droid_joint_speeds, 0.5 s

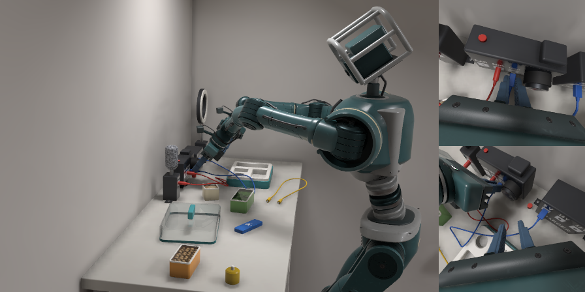R joints 77 38 -72 72 -83 67 -35, 618 -154 113, 25 53 -81, 90 -44 0, 26. L joints 99 -7 -123 56 -103 61 88, 650 -17 71, 59 15 -79, 25 -97 0, 12. Torso joints 406. Base. Camera -259 1767 666, 40 -88 -25, -91 -42 2

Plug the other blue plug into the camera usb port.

[0.00, 0.00, 0.00, -0.01, 0.00, 0.00, 0.00, 0.76, -0.02, -0.01, 0.01, -0.06, 0.01, -0.01, -0.04, 1.00, 0.000, 0.000, 0.000, 0.000]
